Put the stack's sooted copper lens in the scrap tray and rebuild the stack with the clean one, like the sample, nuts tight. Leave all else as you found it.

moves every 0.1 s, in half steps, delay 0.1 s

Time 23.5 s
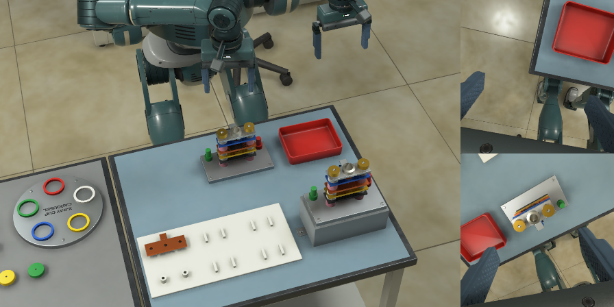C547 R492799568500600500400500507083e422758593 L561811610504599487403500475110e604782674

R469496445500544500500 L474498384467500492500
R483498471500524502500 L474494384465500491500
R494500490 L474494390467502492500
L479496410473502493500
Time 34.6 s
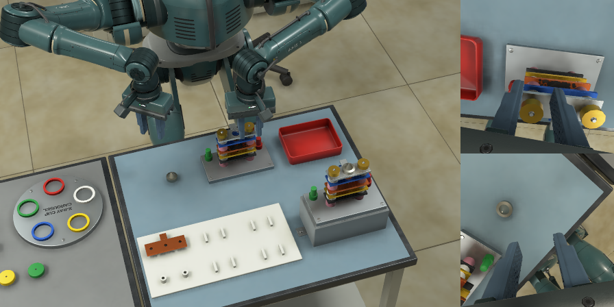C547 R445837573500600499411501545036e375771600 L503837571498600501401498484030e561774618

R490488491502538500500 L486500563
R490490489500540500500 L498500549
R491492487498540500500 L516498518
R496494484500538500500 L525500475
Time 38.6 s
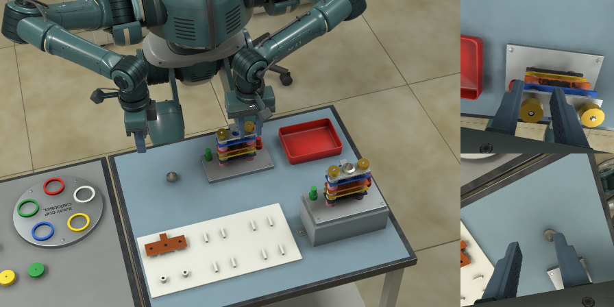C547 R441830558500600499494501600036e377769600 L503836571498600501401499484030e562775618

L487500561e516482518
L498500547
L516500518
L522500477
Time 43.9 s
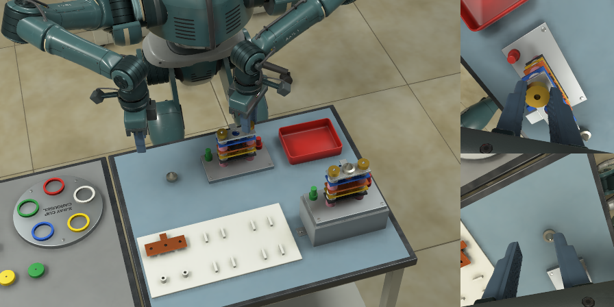C547 R441830558500600499494501600036e377769600 L503835575499600501452500413024e561767622

hold
R525496508 L500468500
R554492516 L505444497500504500500
R580486524 L527456490500518500500
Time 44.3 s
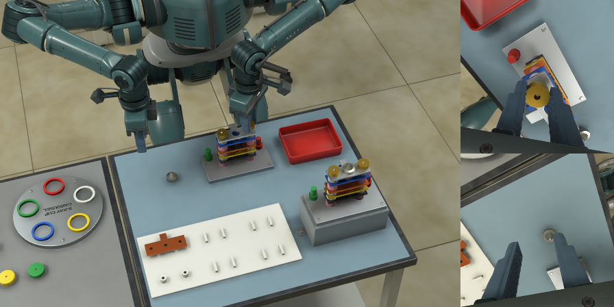C547 R442829559500600499494501600036e378769599 L503833575499600500452500412024e561766623

R593484525e571468481 L552494482500536500500
R600484527e581466483 L570534474500546500500
R600482527 L577560474500550500500
R600484529 L577574472500552500500
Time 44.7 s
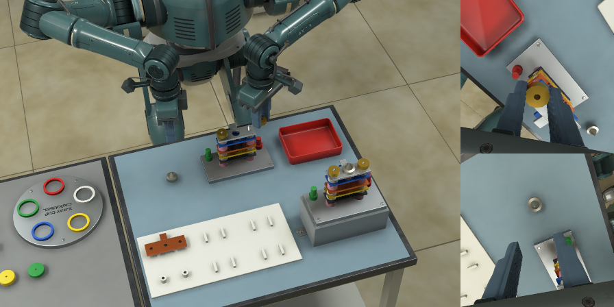C547 R461826564500600499494501600036e392763595 L513831572499600500434499425024e566769624

R598486529 L577574472500552500500e539548502
R590498527 L575574472500552500500e532546502
R575516521 L572574475498550500500e529546501
R546540514 L557574479498540500500e523546500
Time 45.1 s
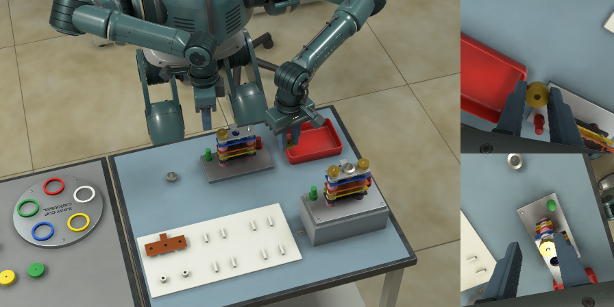C547 R481824570500600499494501600036e409759592 L529846566499600501411499454024e575779624

R521556505 L538570487500528500500e513538497
R504558501 L518564492500514500500
R500550500 L507552496
R500530500 L502530499
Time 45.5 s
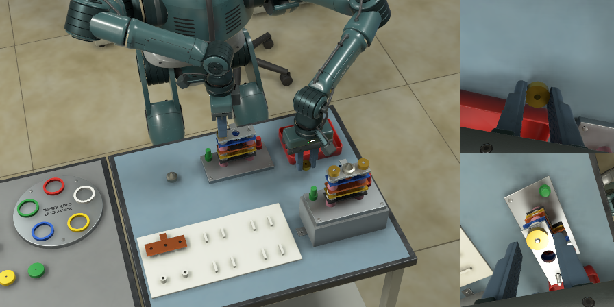C547 R488834571500600499494501600036e416762590 L538861563499600500403499474024e578788624

R500510500500500500481 L500510500500500500512
hold
hold
hold
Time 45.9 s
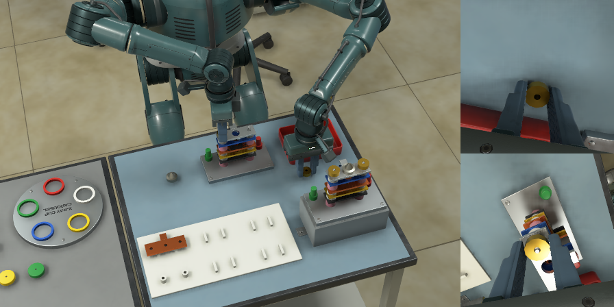C547 R488838572500600499494501600025e416764589 L538865563499600500403499474024e578790623

hold
hold
R500500498500500500490
hold
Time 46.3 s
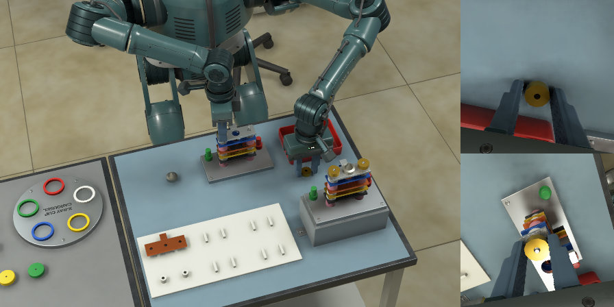C547 R488838572500600499494501600025e416764589 L538865563499600500403499474036e578790623

hold
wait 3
R500498498500454500500
R500498498500408500500e492518490
R499498498500386500500
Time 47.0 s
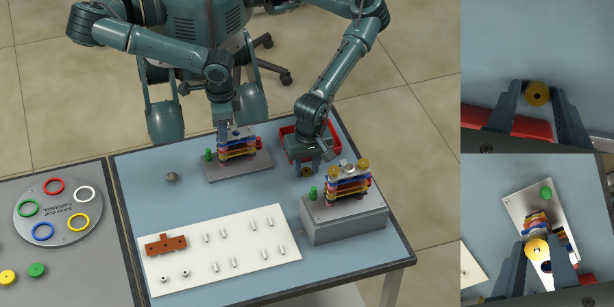C547 R488838572500600499483501598024e416765588 L538865563499600500403499474036e578790623

R499498498500382502500
R499498498500380502500e493526486
R500498498500382502500
R501498496500384502500
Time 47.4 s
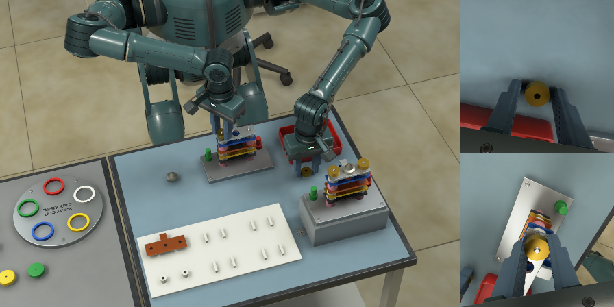C547 R488838572500600499415501553024e414770585 L538865563499600500403499474036e578790623

R501498496500390502510e496520491
R501498496500428500506
hold
hold
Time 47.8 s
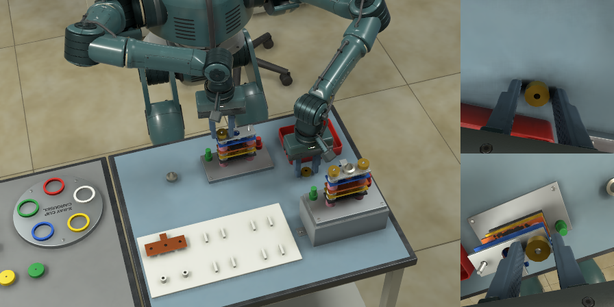C547 R488838571501600499401500485030e413774583 L538865563499600500403499474036e578790623

L500496500
R508502494 L500476500
R514500485 L500450502500500500540
R507500473 L504428509500500500540
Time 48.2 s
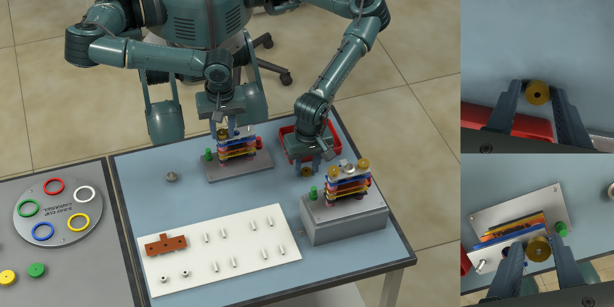C547 R488838571501600499401501484030e414774583 L538863563499600500403499474036e578789623

R500500467 L512416517500500500540e512456526
R488500489 L519414530500500500540
R480500522 L523416539500500500540
R481500551 L524422543500500500540
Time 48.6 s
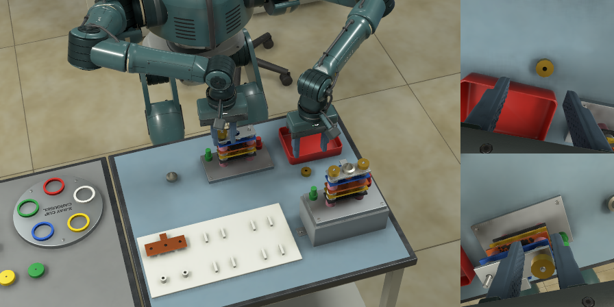C547 R488838566500600499401500484030e414775582 L541847566499600500403499474064e581781629

R486500563 L525426541502500500535
R499500545 L518440534
R515500516 L513460524e508480525
R524500477e527498499 L507482512
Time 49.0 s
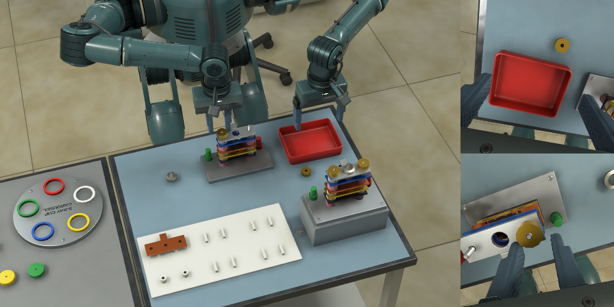C547 R486838576501600499401501484030e411774584 L545831574498600500403498474100e586776637

R517500449 L503494503
R509498438
R503498449
R489500487
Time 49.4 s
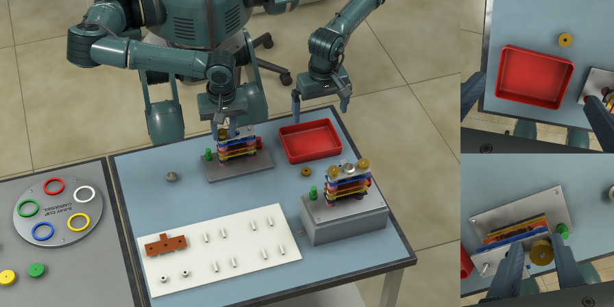C547 R489838568500600499401500484030e415775583 L546829576498600500403499474108e587774639

R478500523
R481500551
R487500561
R497500545
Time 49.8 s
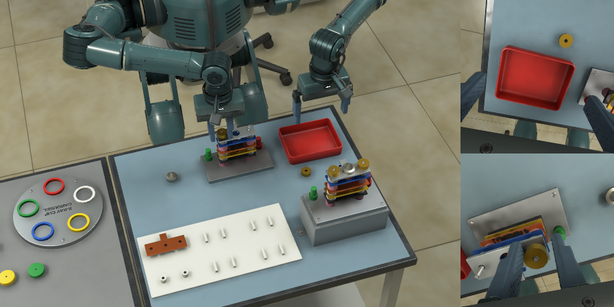C547 R487838571502600499401501484032e412774583 L547829576498600501403499474108e587774639

R514500518
R524500479e527498499
R517500449
R509498438
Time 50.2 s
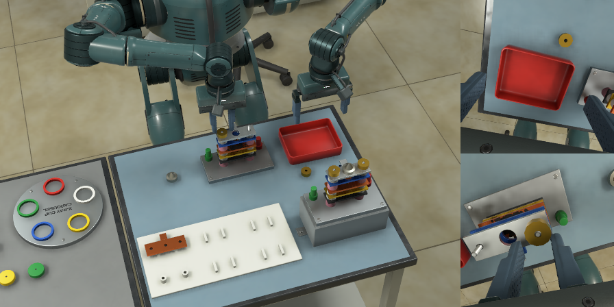C547 R488838575500600499401500484032e414773583 L546829576498600501403499474108e587774639

R502498451
R489500487
R478500521
R481500549
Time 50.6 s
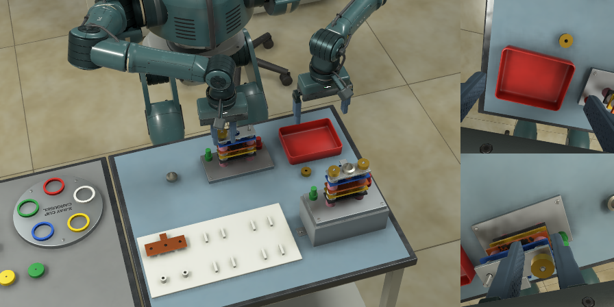C547 R488838566500600500401500484030e414775582 L546829576498600501403499474108e587774639

R487500561
R498500547
R514500518
R524500477e527498499
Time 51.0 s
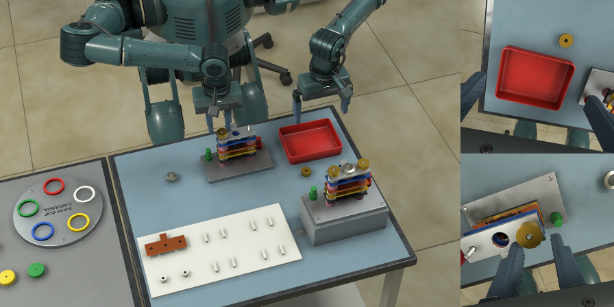C547 R486837576501600499401501484030e411774584 L546829576498600500403499474108e587774639

R517500449
R509498438
R502498451
R489500487
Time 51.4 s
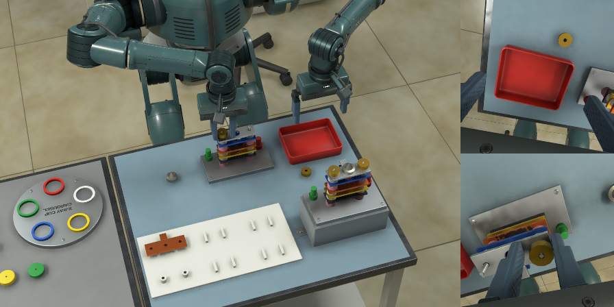C547 R489837568500600499401500484030e415775583 L546829576499600501403499474108e587774639

R478500523
R481500551
R487500561
R497500547
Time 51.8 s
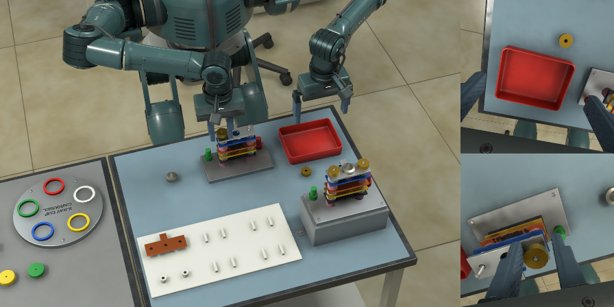C547 R487837571502600499401501484032e412774583 L547829576498600501403499474108e587774639

R515500516
R524500477e529498499
R517500449
R509498438
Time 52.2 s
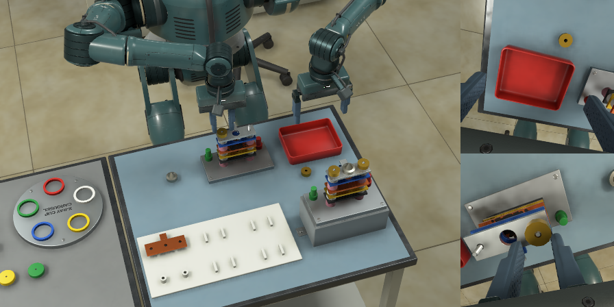C547 R488837575500600499401500484032e414773583 L546829576498600501403499474108e587774639

R502498451
R489500487
R478500523
R481500551
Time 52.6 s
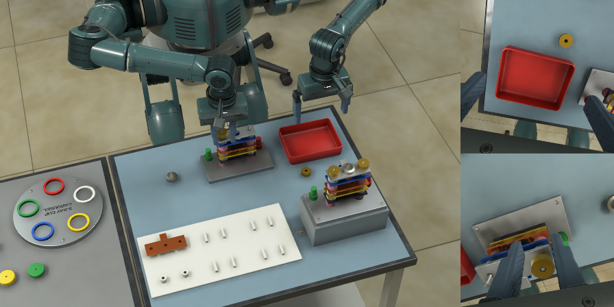C547 R488837566500600499401500484030e414775583 L546829576498600501403499474108e587774639

R487500561
R498500547
R515500516
R524500477e527498499
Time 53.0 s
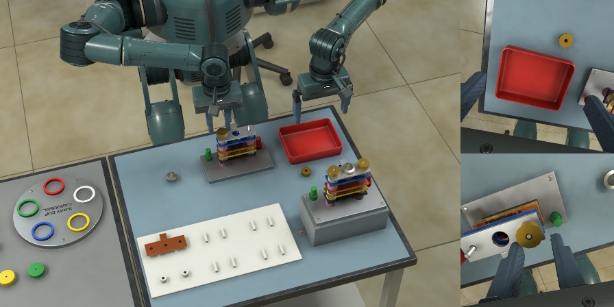C547 R486837576501600499401501484030e411773584 L546829576498600500403499474108e587774639

R517500449
R509498438
R503498449
R489500487
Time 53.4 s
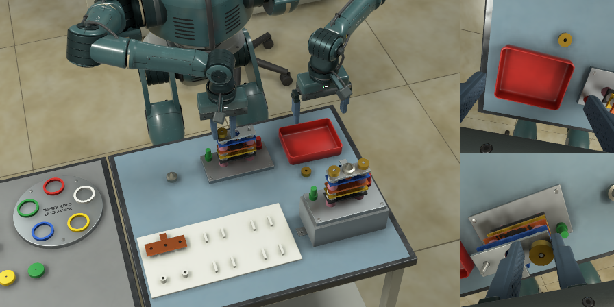C547 R489837569500600499401500484030e415774583 L546829576499600501403499474108e587774639

R478500523
R481500551
R487500561
R497500547
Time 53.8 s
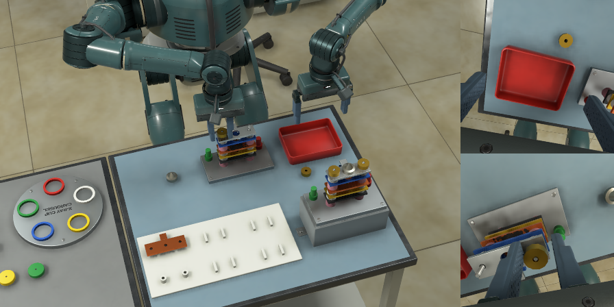C547 R487837571502600499401501484032e412774583 L547829576498600501403499474108e587774639

R514500518
R524500477e527498499
R517500449
R509498438
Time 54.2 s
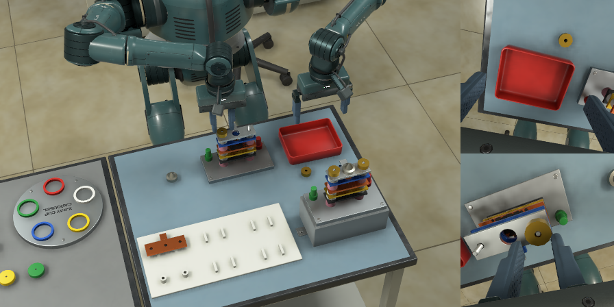C547 R488837575500600499401500484032e414773583 L546829576498600500403499474108e587774639

R505498448
R500498469
R497500489
hold
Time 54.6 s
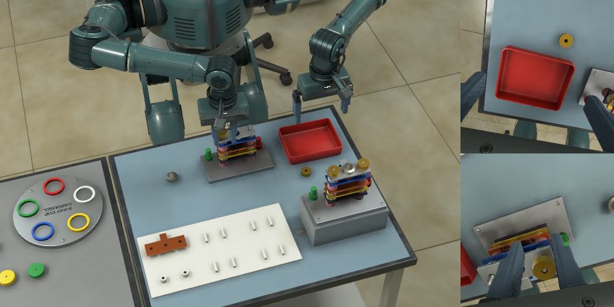C547 R489837565500600499401500484030e415775582 L546829576498600501403499474108e587774639

hold
R490500516
R481500536
R480500555
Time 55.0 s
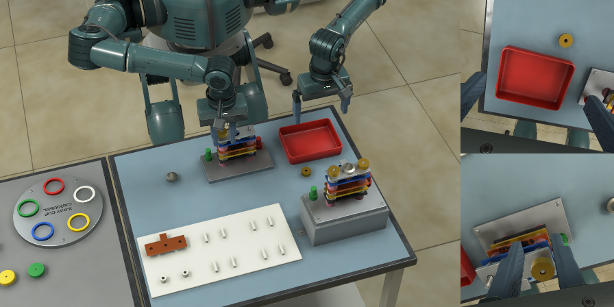C547 R488837566500600499401500484030e414775583 L546829576498600501403499474108e587774639

R486500563
R497500547
R515500516
R524500477e529498499
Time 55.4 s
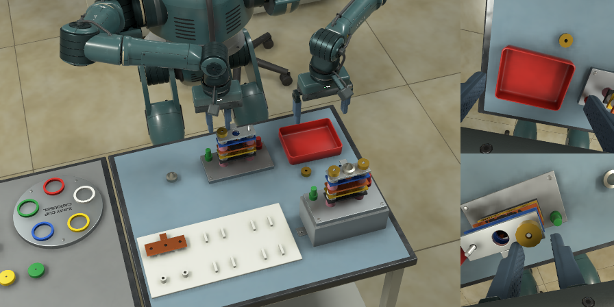C547 R486837576501600499401501484030e411773584 L546829576498600501403499474108e587774639

R517500449
R507500438
R503500449
R489500485
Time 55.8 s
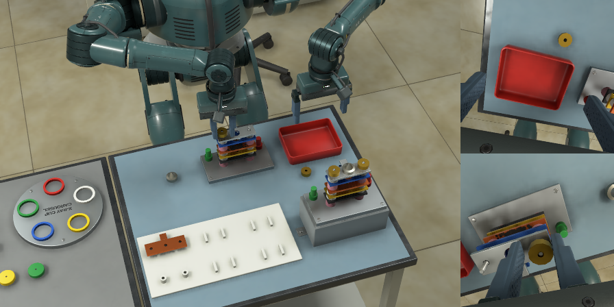C547 R489837569500600499401500484030e415774583 L546829576499600500403499474108e587774639

R480500522
R481500551
R486500563
R498500547
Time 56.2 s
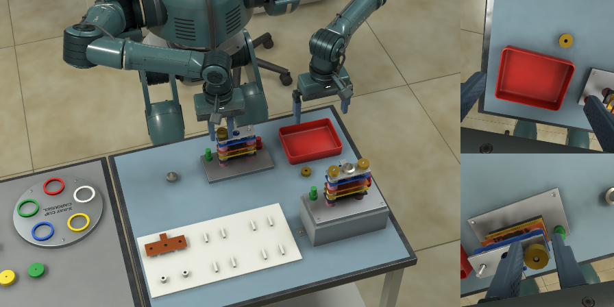C547 R487837571501600499401501484031e412774583 L547829576498600501403499474108e587774639

R516500517
R524500477e527498499
R517500449
R509498440
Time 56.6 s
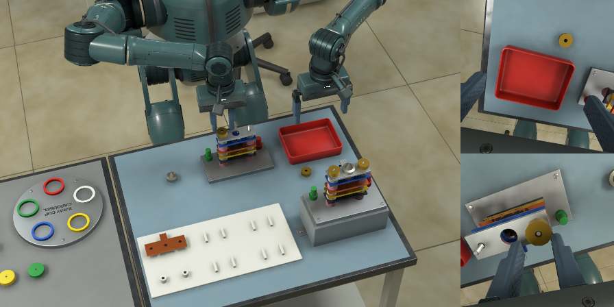C547 R488837575500600499401500484032e414773584 L546829576498600501403499474108e587774639

R502500453
R489500487
R481500520
R490498531
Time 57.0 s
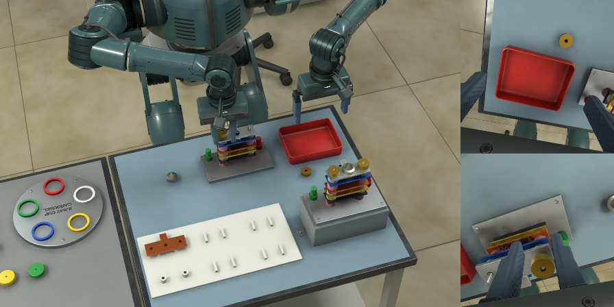C547 R488837566500600499401500484030e414775583 L546829576498600501403499474108e587774639

R502500525
R505500514
hold
hold
